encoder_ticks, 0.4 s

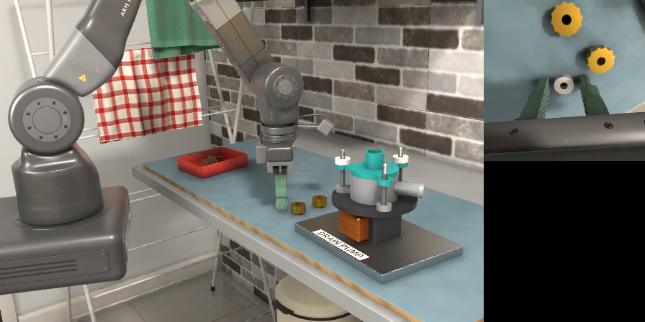R joints -10 43 106 0 31 24, 467 9 25, 0 0 -100, -23 -97 0, 38. Torso joints 433. Camera 257 -953 408, 13 95 -29, 99 -16 -6
1929,2536,3251,2048,2406,2317,38,433

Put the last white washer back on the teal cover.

1927,2534,3254,2045,2402,2326,0,433
